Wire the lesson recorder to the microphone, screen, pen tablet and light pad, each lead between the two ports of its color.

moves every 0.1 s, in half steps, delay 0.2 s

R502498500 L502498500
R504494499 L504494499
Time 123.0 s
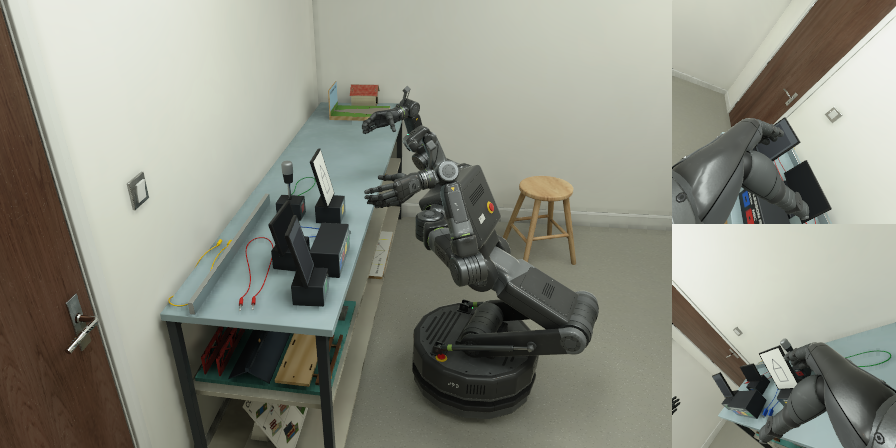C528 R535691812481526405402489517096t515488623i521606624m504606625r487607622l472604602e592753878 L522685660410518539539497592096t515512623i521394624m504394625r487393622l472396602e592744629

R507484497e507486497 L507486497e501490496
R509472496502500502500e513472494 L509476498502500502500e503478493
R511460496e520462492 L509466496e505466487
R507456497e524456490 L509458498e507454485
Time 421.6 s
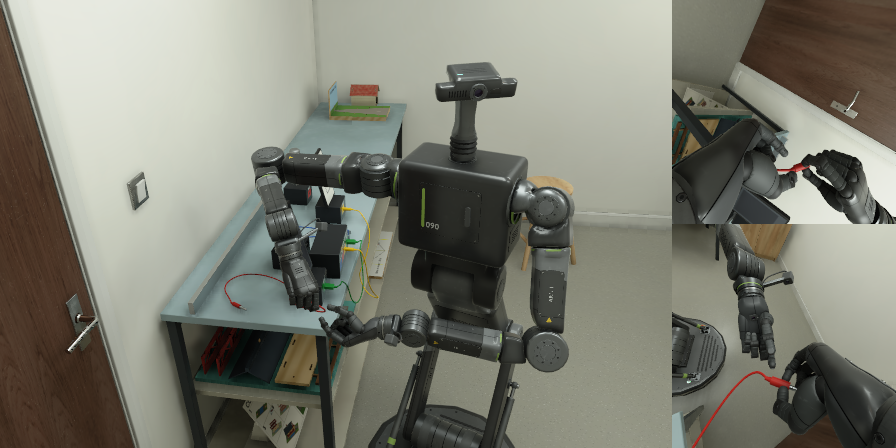C528 R472718552495599515546516413001t518535605i518557608m506545563r490543556l478542551e446657639 L484721548421455542554417513013t515473624i515434626m507456574r490460566l479461559e612730522

L477486516510488502500
L475482512
L478484506
L483488503
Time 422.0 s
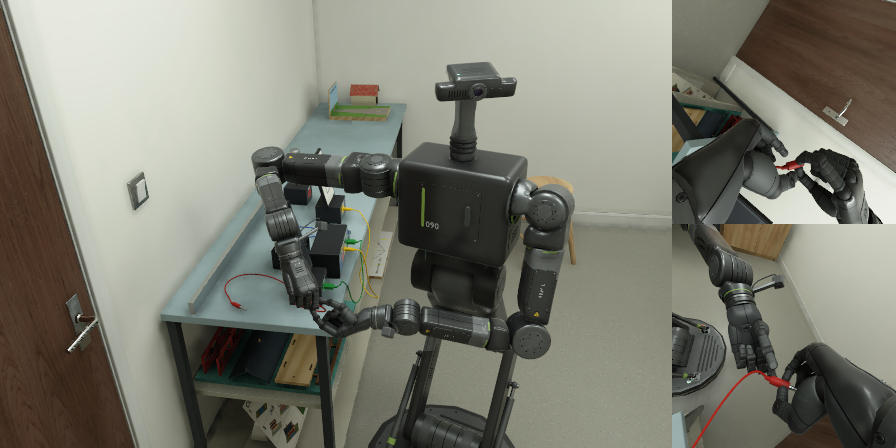C528 R472718552495599515546516413001t519535606i518557608m506545563r490543556l478542551e446657639 L479719552419452532554417513013t515473624i515434626m507456574r490460566l479461559e609734536

L487492502
L491492502
hold
hold
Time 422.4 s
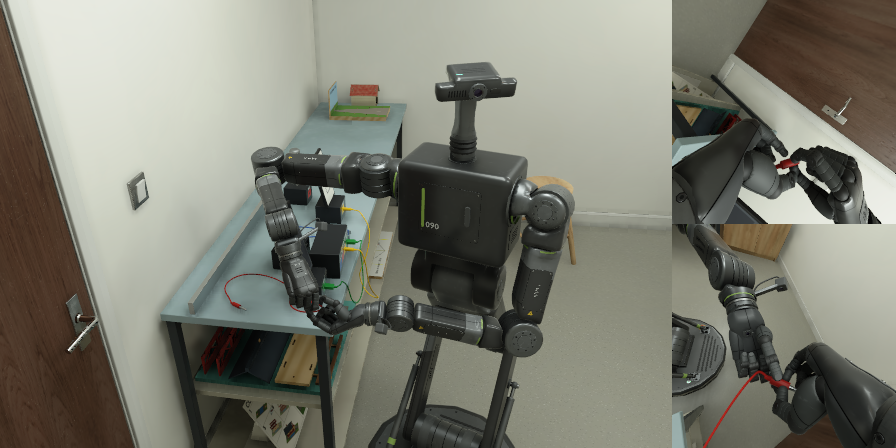C528 R472717552495599515546516413001t519535606i518557608m506545563r490543556l478542551e446657639 L476717553418452532554417512013t515473624i515434626m507456574r490460566l479461559e605734539

Rt503513494i503488492
Rt503511495i503489493
hold
Ri501488493 Lt500495500i500504500
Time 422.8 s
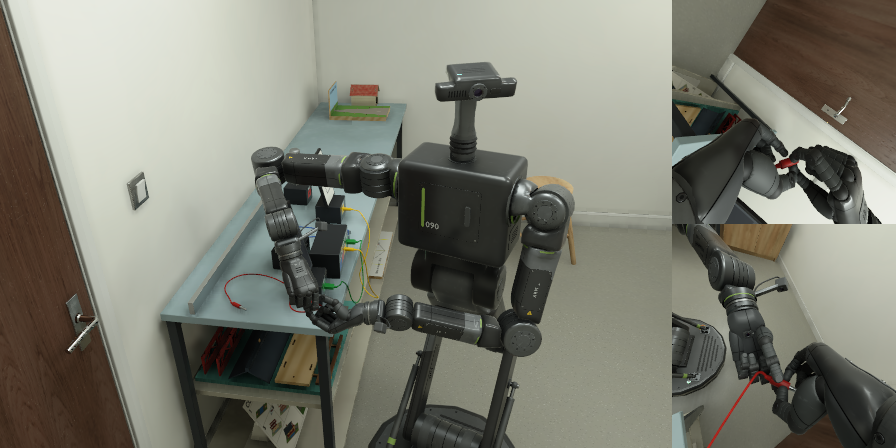C528 R472717552495599515546516413001t519535606i518557608m506545563r490543556l478542551e446657639 L476717553418452532554417512013t515473624i515434626m507456574r490460566l479461559e605734539

Ri495486491 Lt500494500i500505500
Li501506500
R500498498t504512493 Lt500495500i501506500
Ri499489492 Lt500495500i501506500
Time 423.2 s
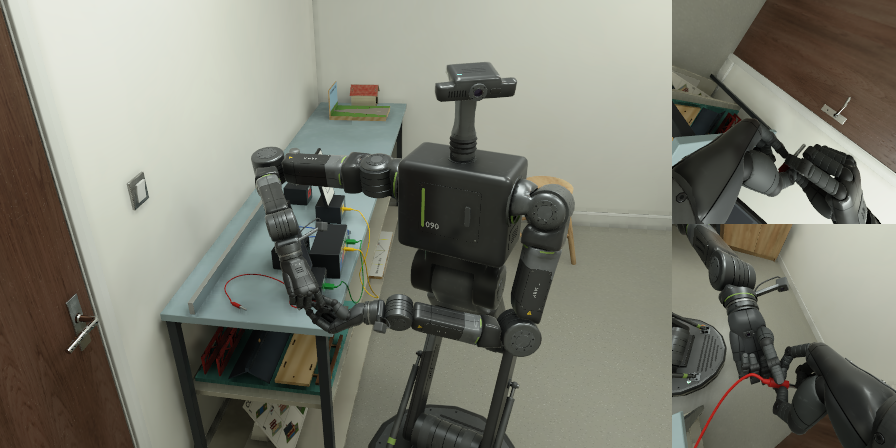C528 R472718552495599515546516413001t518535607i524556608m506545563r490543556l478542551e446657639 L476717553418452532554417512007t515469624i515438626m507456574r490460566l479461559e605734539

Lt500495500i500501500
Lt500492498i501510497m500500499
Rt503512494i501489493 Lt501481493i503521492m500500497r500500497l500500498
Lt503472487i506530486l501500497
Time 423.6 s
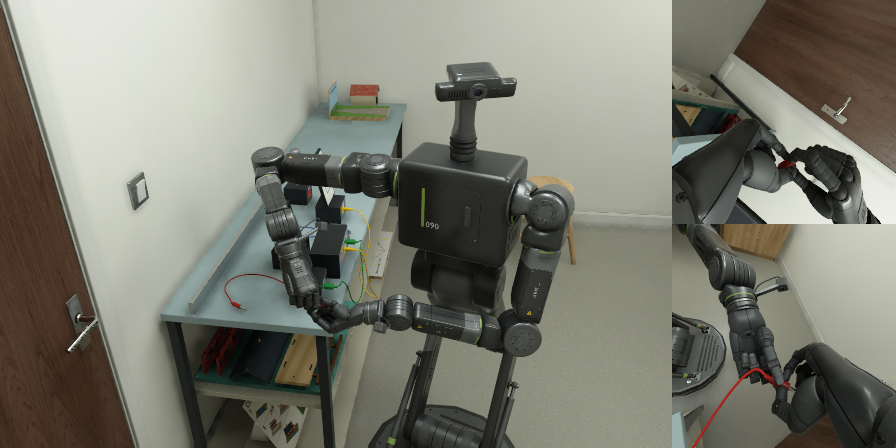C528 R472718552495599515546516413001t520535606i520556608m506545563r490543556l478542551e446657639 L476717553418452532554417512002t515466625i516440626m506456574r490460566l479461559e605734539

Lt503471487i506530485m500500497r500500497
Li506529486m500500497r500500497l501499497
Lm500500497r500500497
Lm500500497r500500497l500500498
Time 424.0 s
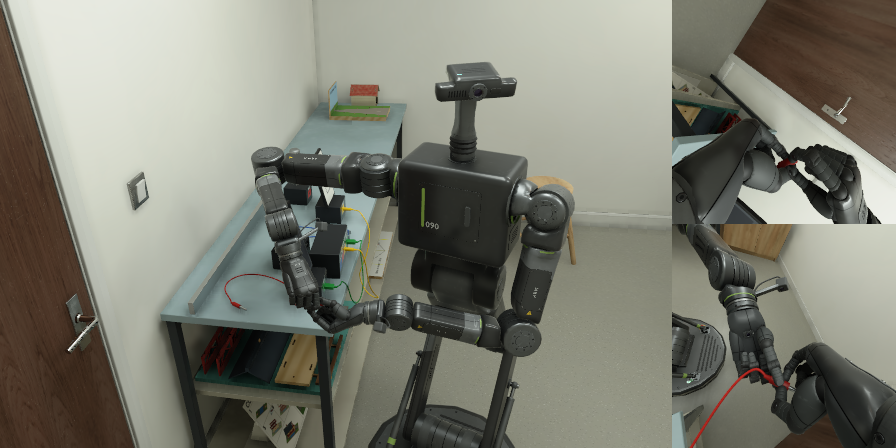C528 R472718552495599515546516413001t520535606i520556608m506545563r490543556l478542551e446657639 L475717553418452532554417512000t516464624i516443626m507456571r490460563l479461557e604734539

Lm500500497r500500497l500500498
hold
Lm500500497r500499498l500499498
hold
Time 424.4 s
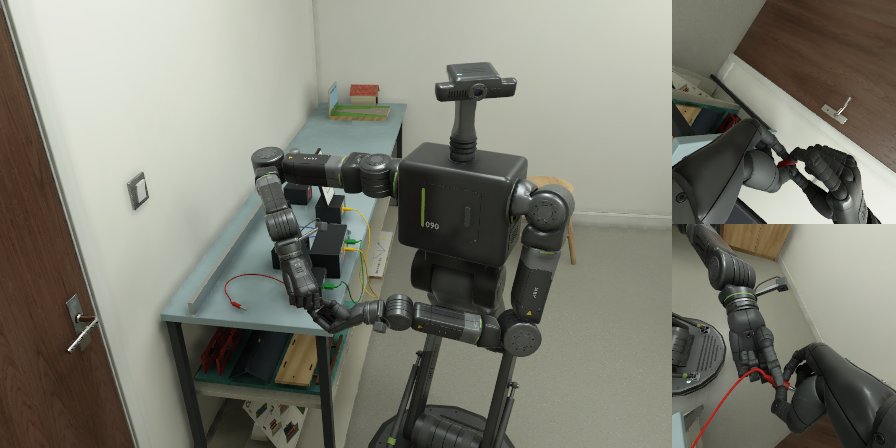C528 R472718552495599515546516413001t520535606i520556608m506545563r490543556l478542551e446657639 L475717553418452532554417512000t516464624i516443626m507456567r490460559l479460553e604734539

L503500496500498500500m500500497r500499498l500499498
L501500496
Rt502512494
Rt502515492i502486491 Lm500499499r499498499l500499499
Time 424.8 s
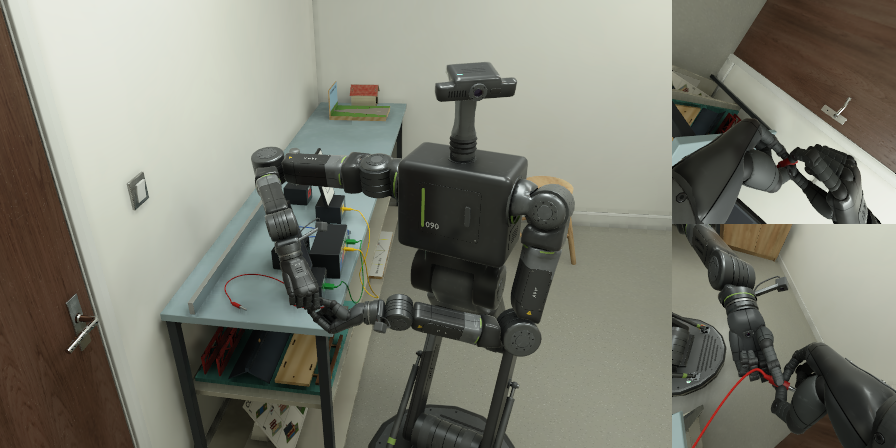C528 R472718552495599515546516413001t520535606i520557608m506545563r490543556l478542551e446657639 L476717553418452532554417513000t516464624i516443626m507456564r490459557l478459552e605734540

Rt503517490i503484489
Rt503519489i503483488
Rt503514492i503487492m500501499r500501499l500500499
Rt502509495i502492495m500500499
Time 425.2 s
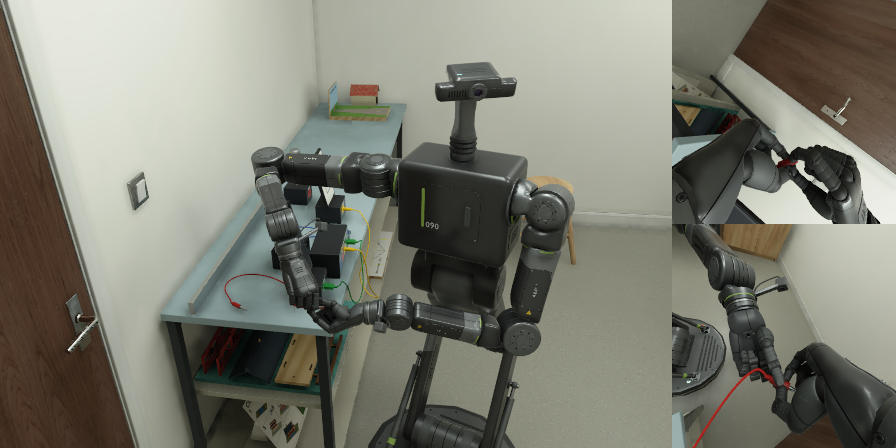C528 R472718552495599515546516413000t520535606i518556608m506545563r490543556l478542551e446657639 L475717553418452531554417513000t516464624i516443626m507455563r490457556l478458550e604734540

Rt501503499i501497499l501500500
Rt500499500i500501500m500499501r500499501l500500501
Rt500498500m500500501
Rt500498500i499501499
Rt500497500i499502499
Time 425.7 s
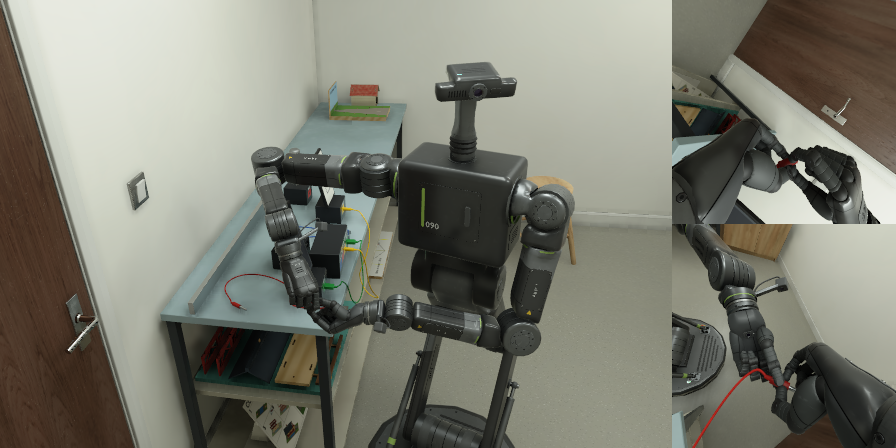C528 R472718552495599515546516413002t520534606i519558609m506545563r490543556l478542551e446657639 L475717553418452531554417513000t515464624i516442626m507455563r490457556l478458550e604734540

Rt499495500i499506499m500499502r500500501l501500501
Rt499497500i499506499m500499505r500500502l500500501
Rt499499500i500504500m500498507r500498506l501499503
Rt499501500i500501500m500499507r500499504l501498506
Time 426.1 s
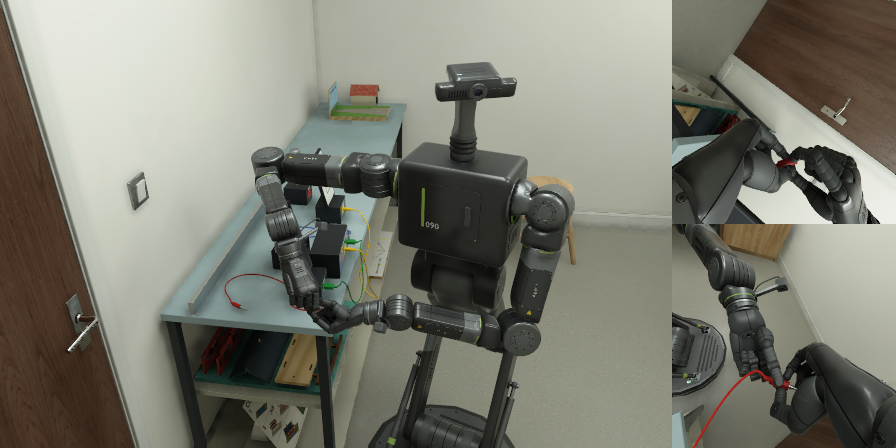C528 R472718552495599515546516413008t519530606i518562608m506544564r490542557l478542552e446657639 L475717553418452531554417513000t514464624i516442626m507455563r490457556l478458550e605734540

Ri500499500m500500506r500500504
Rt499500500i500499500r500501503
Rr500500502l500500502
Rr500500502
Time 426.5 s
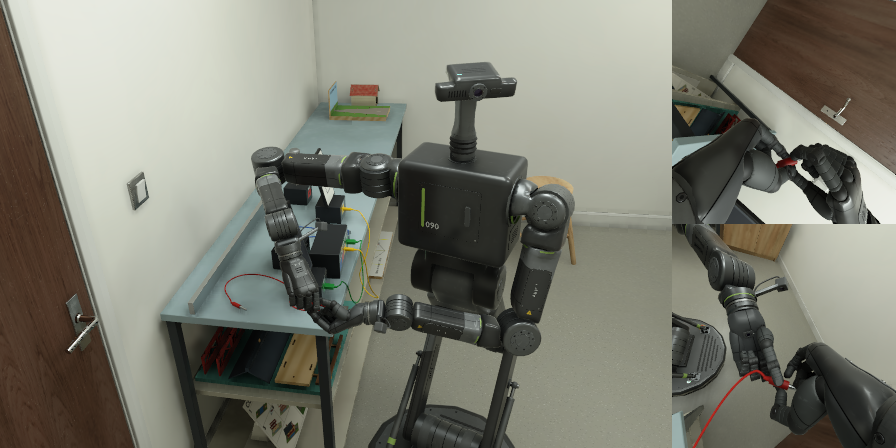C528 R472718552495599515546516413009t518530606i518565608m506543572r490541562l478540557e446657639 L475717553418452531554417513000t514464624i516442626m507455563r490457556l478458550e605734540

hold
Rr500499501l501499501
Rr500499501
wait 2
R503498496r500500501
hold
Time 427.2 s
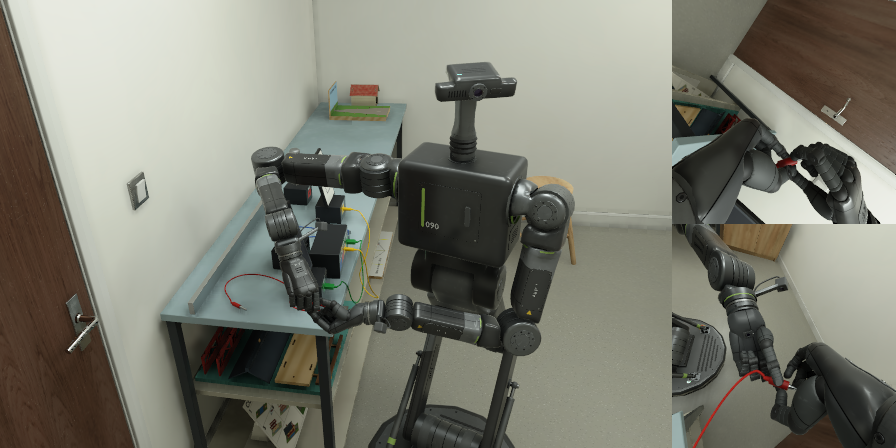C528 R472718552495599515546516413009t518530606i518564608m506543574r490540566l479539560e446657639 L475717553418452531554417513000t514464624i516442626m507455563r490457556l478458550e605734540

hold
hold
R503488496t500498500i500502500
R503474494
R503454493
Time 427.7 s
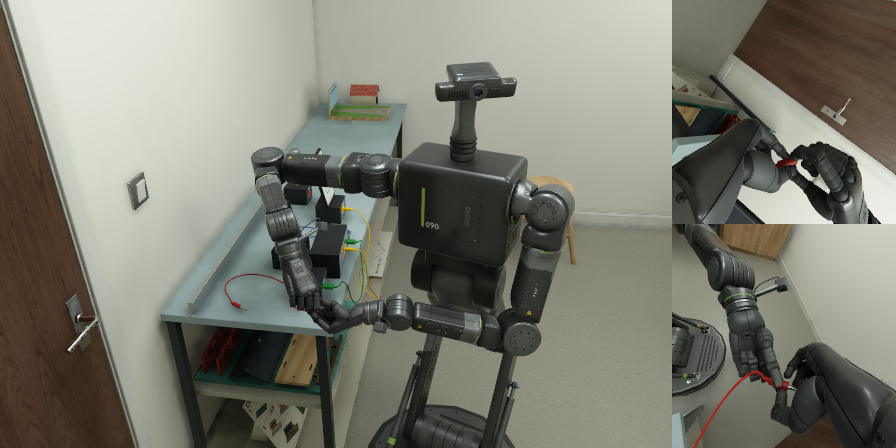C528 R472717552495599515546516413009t518530606i518564608m506543574r490540566l479539560e446657639 L475717553418452531554417513000t514464624i516442626m507455563r490457556l478458550e605734540

R501440496e500486502
R480440519502490498500
R456450548505480495500
R440468568507474493500
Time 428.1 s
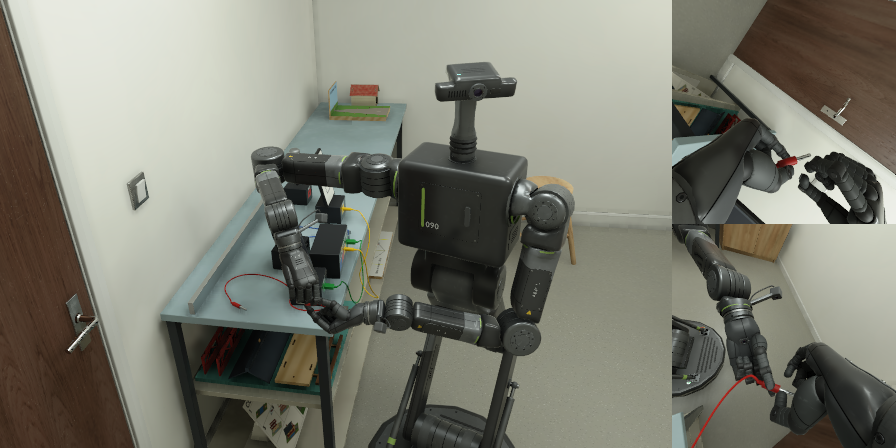C528 R472708551495599515547516413012t518528606i518566608m506544574r490540566l479539560e446655640 L475717553418452531554417513000t514464624i516442626m507455563r490457556l478458550e605734540

R436486575508472491500
R439508574508470491500
R440526570508472491500e515504527
R440540566507472493500e511506518
